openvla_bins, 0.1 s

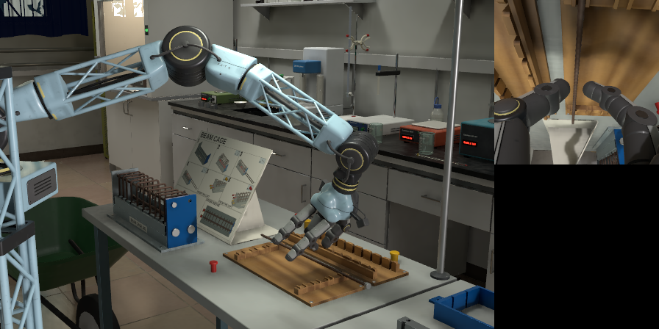R 188 197 1559, -23 81 54, -83 12 -55, 15, tips 0 -20 176, 30 124 157, 0 18 178, -30 124 157. Base. Camera 621, 0 -97 -23

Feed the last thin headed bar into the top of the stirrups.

128 128 128 128 128 128 25 128 128 128 128 128 128 128 128 128 128 128 128 128 128 128
